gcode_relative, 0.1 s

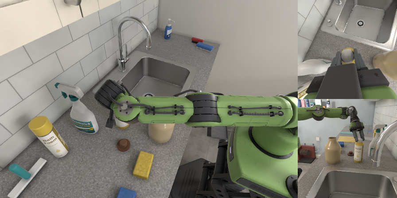R 605 111 171, 31 -55 -78, -87 -49 0, 40. Camera 319 470 656, 27 -63 -73, -90 -43 4

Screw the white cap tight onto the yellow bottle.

G91 G1 X0.2 Y0.1 Z4.8 A0.0 B0.1 C0.0 S53.7
